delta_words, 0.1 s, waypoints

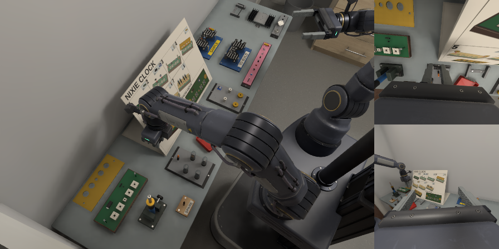R 432 649 813, -100 7 -6, -6 5 100, 110. L -51 844 441, 0 100 0, 46 0 89, 19. Camera 1759, 5 86 52, 100 -5 0

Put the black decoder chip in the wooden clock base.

R right 1 tipaway 0 L left 36 near 50 tipaway 0 close 19
